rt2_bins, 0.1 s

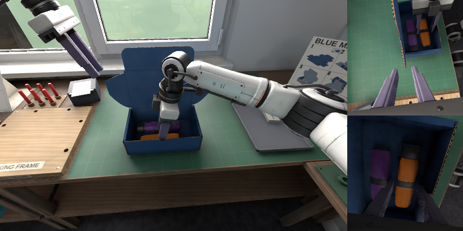R 504 11 805, 0 21 -98, -100 0 0, 56. L 618 200 1000, -1 -36 -93, -100 0 2, 32. Base. Head -5 43. Camera 153 -7 1229, 72 -6 -69, -8 -100 0

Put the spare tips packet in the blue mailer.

0 128 127 140 128 128 128 143 128 128 128 128 128 128 190 128 128 128 128 128
